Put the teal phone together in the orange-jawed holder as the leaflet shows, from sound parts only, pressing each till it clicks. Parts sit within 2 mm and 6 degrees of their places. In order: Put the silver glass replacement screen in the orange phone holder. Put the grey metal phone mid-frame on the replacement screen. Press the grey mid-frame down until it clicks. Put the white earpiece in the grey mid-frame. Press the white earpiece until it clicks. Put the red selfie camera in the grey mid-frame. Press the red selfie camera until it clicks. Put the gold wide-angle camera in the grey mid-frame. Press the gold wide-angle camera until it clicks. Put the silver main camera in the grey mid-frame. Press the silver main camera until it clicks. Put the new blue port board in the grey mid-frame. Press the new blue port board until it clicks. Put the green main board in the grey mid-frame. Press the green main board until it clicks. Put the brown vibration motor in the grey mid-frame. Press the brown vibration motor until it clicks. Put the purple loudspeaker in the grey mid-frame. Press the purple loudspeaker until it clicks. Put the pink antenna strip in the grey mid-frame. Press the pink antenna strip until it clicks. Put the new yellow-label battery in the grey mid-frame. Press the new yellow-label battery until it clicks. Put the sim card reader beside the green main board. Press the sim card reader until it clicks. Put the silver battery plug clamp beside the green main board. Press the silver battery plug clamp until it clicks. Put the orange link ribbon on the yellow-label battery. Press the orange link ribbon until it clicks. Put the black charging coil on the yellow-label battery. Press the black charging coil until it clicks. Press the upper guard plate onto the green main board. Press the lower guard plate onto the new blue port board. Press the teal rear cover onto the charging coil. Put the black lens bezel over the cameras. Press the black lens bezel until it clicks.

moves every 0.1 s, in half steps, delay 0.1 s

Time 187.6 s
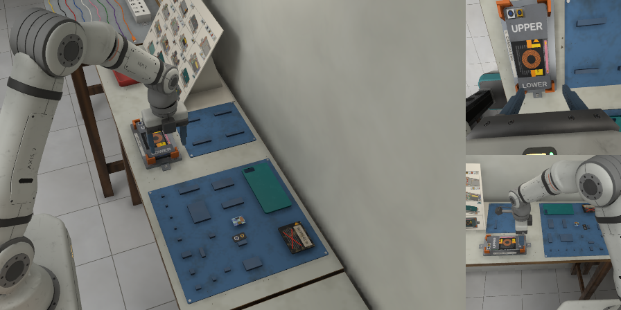C546 R464731483500600500593500537077e427612422

R599500458
R599500458
R599500458
R599500458
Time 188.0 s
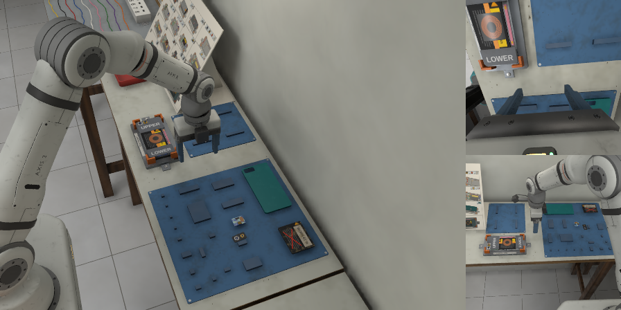C546 R485730474499600500593500537085e437614419

R599500458
R599502458
R599502458
R597504459
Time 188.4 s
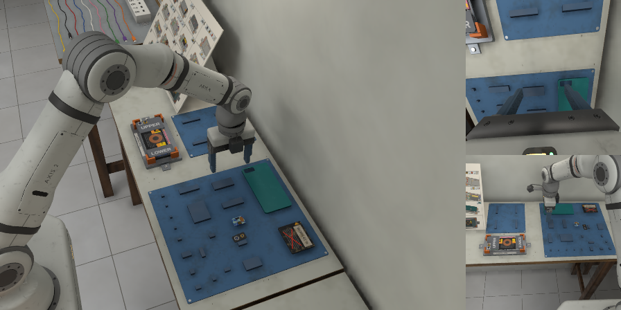C546 R506730465499600500593500537085e448619415

R588512463
R572522469
R545526482
R520524492
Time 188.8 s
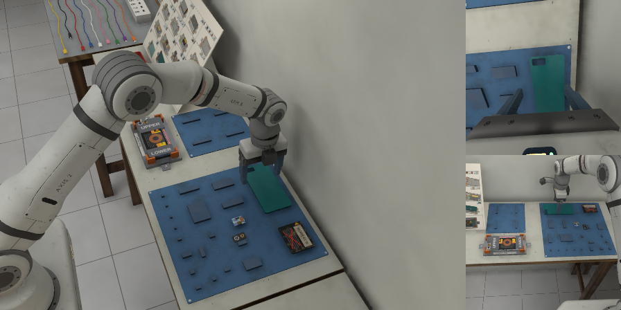C546 R525733457499600500593500537085e459627412

R505514498
hold
hold
hold
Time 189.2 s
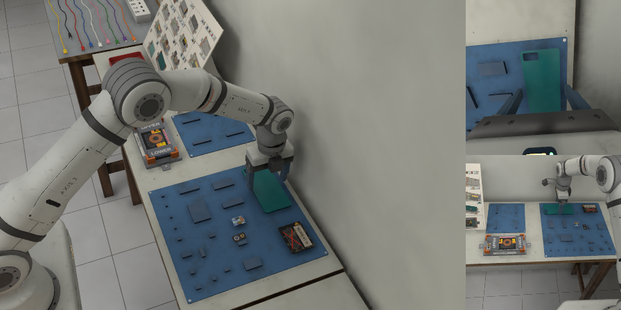C546 R528736456500600500593500537085e461630413

hold
R498508499
R498516499
R500518500
R500512500
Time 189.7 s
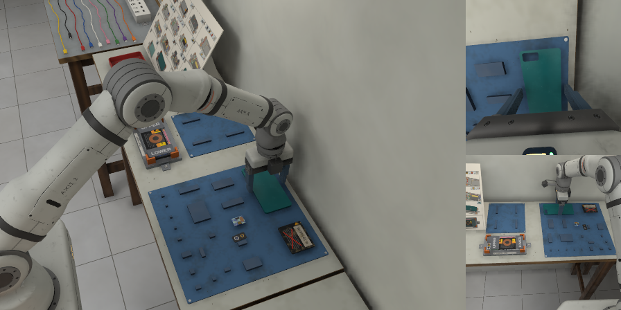C546 R528739456500600500593500537085e462630413

R500506500
R500504500
hold
hold
